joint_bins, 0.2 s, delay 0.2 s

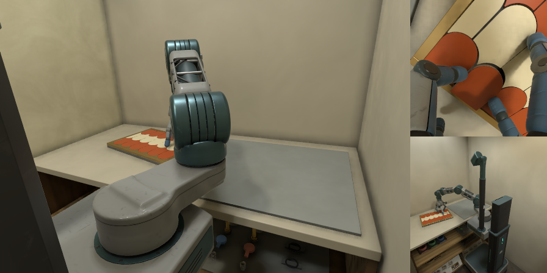R joints 15 -53 55 55 2 68 -43, 637 268 38, 2 0 -100, 20 98 0, 51, tips 0 -35 157, 98 0 155, 0 35 157, -98 0 156. Torso joints 586. Base. Camera -203 -281 379, 83 44 -33, 45 -89 -5

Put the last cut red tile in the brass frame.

128 128 128 128 128 128 128 84 128 120 130 128 128 128 128 140 131 128 128 128 128 128 128 128
